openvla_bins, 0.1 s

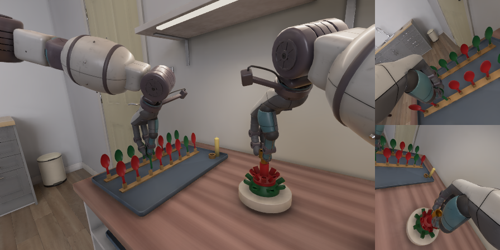R 196 67 462, 6 97 22, 6 -23 97, 17, tips 22 41 152, 34 77 154, 8 78 154. L -140 85 642, 6 98 21, 76 9 -65, 0, tips 22 -49 153, 34 -63 155, 9 -62 155. Base. Camera 323, -7 -97 -23

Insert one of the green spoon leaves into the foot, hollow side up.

124 128 131 128 138 131 3 128 128 128 128 128 128 128 128 128 136 119 128 120 133 122 0 128 128 128 128 128 128 128 128 128 128 128 128
